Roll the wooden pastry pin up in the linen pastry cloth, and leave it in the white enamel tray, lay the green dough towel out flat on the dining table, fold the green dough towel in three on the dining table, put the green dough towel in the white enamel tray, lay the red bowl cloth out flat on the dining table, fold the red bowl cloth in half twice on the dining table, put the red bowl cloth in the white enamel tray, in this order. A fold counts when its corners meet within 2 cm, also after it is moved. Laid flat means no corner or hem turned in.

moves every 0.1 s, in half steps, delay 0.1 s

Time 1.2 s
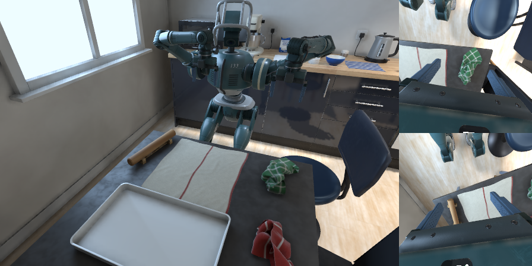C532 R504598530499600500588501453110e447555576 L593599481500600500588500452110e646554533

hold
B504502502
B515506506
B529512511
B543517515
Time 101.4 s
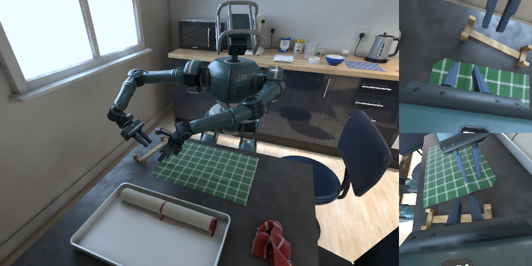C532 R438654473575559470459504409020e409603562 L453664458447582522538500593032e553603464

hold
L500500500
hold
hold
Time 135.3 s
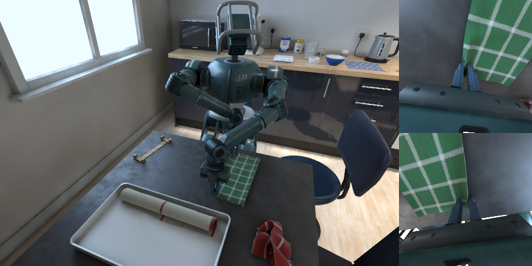C532 R543674479506600497408506539012e474584484 L515675416504600497592495461009e574598454

R500508500 L506506497
R500502500 L505500498
R500498500e506490501 L505496498
R500498500 L503496499
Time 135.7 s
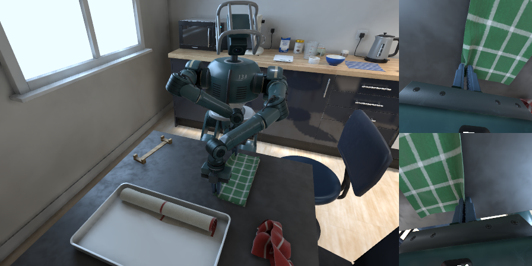C532 R543674479505600498408505539003e474584484 L516675415505600497592495461008e575598454

hold
hold
hold
R504494497499500502500 L503492499502500501500
R508484498496500503500 L508482498506500501500
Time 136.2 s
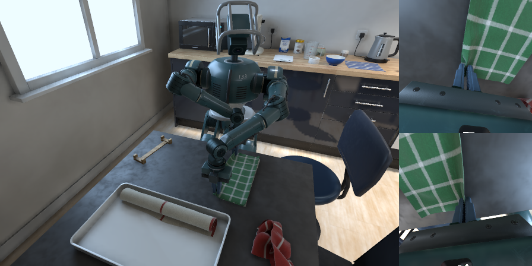C532 R543673479505600498408505539003e475583484 L516675415505600498592495461008e575598454

R514466494493500505500 L514466494509500500500
R520454492491500509500 L518454492513500500500
R524446490490502510500 L521446491516500500500
R523450492490500510500 L522450493516500500500
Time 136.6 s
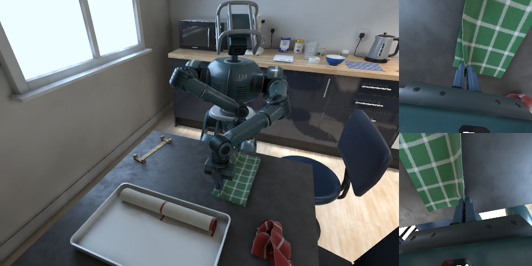C532 R546666477500600493408503539003e479578485 L519667414505600505592498460008e576596454

R515460492491500509500 L516462495512500499500
R509474496494500506500 L512476495507500499500
R505490498 L504490497
hold
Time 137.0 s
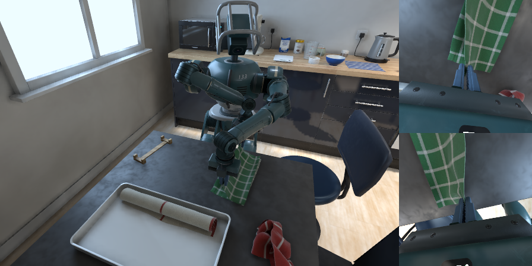C532 R549659476494599487408500539003e484573486 L522660413505599513592500460008e576594454

R500500500
hold
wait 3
L500502500
hold
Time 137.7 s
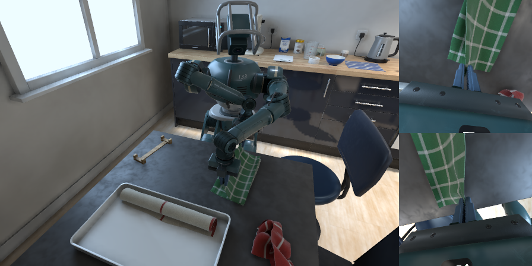C532 R549659476494599487408500539003e485573487 L522659413505599513592500460008e576594454

hold
hold
R497502501499500497500 L496504503496500498500
R495506502501500494500 L491512509491500495500
R491514504504500488500 L481522515483500493500
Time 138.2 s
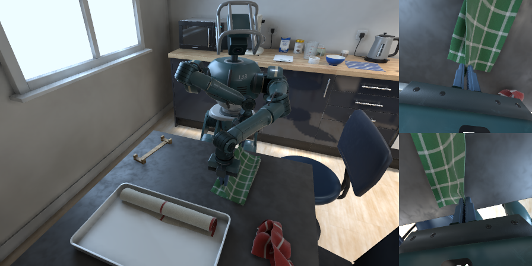C532 R549659476496599487408501539003e484573487 L522660413506599511592499460008e576594454

R488520505504498484500 L475530516476500490500
R486520506503498481500 L474534520475500487500
R487520507504498480500 L474536520481502485500
R490516506503500481500 L477536517488502484500
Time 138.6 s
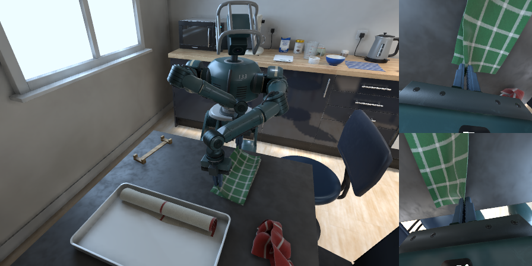C532 R547663477508599490408511539003e476576486 L517667417514599495591485461008e573593455

R491514504502500483500 L482532513491500486500
R494510503502500488500 L485524510494498490500
R496506503 L490514506497500494507
R499502502501500498500 L494506503
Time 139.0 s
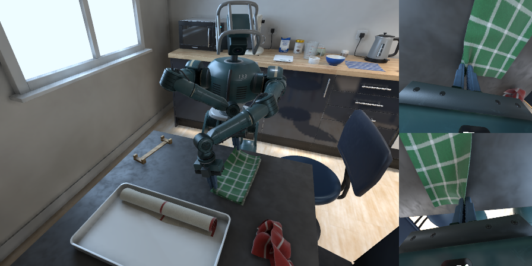C532 R545665478518598492410520539003e468579487 L513673419523597490589475462007e565596457

L494498503501500498511
L491496504
L487496507500500500503
L487496507501500503500
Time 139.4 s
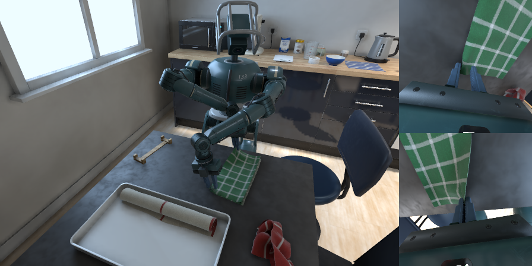C532 R545665478519598492410520539003e467580487 L512672420524597490589474462026e562597459

L488494505502500505508
L486490504504500514500
L489482503508500520500
L503470499510500524500
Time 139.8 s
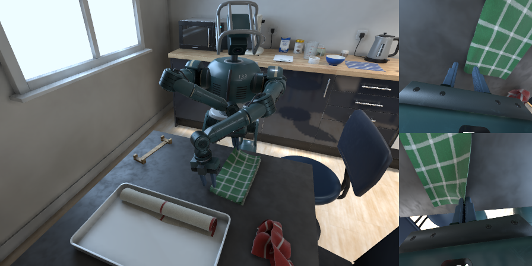C532 R545665478519598492410520539003e467580487 L509671421518598492590481462034e563596458

L516462495512500524500e566470478
L522464493509500521500
L516474495506500514500
L508488498502500508500
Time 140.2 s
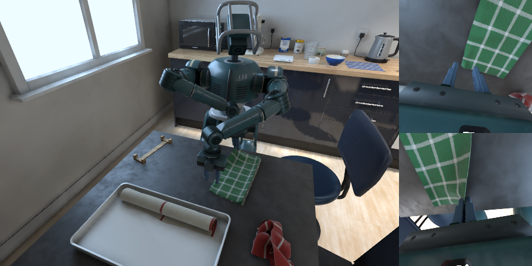C532 R545665478519598492410520539003e467580487 L512664421502600499592498461034e575591454

hold
hold
hold
R504494497498500504500 L502502501501500498503
R508484498497500510500 L504504505
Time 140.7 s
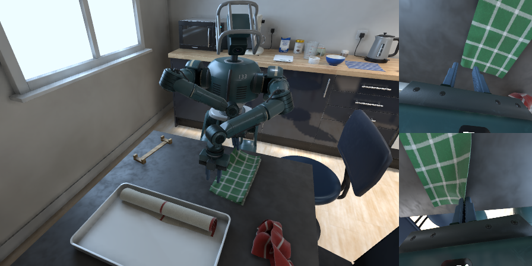C532 R545665478519598492410520539003e467580487 L512663420500600499592500461034e578590454

R514472494495500518500 L507504508
R518464492492502523500 L509506509
R517468493493502521500 L507504508
R511478497494502515500 L504504505
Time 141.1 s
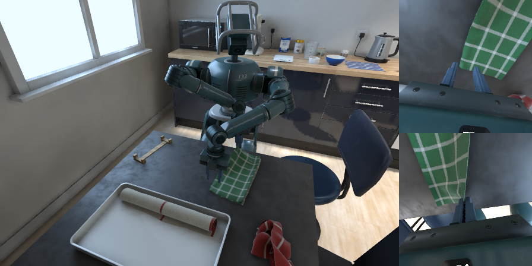C532 R548660477508599488408512539003e475575487 L514664422500600500592499461037e579590453

hold
R503496499499500502500
R500500500
R500500500
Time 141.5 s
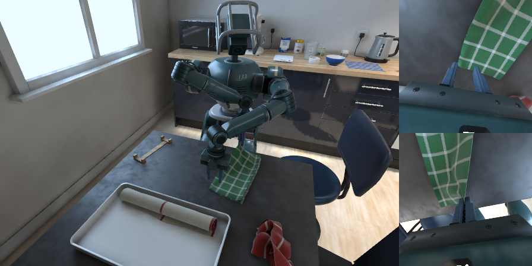C532 R549657477501599486408506539003e480572487 L514664422500600500592499461037e580590453

hold
hold
L501510507498504499504
L502520513497506496500
L503534515498508492500
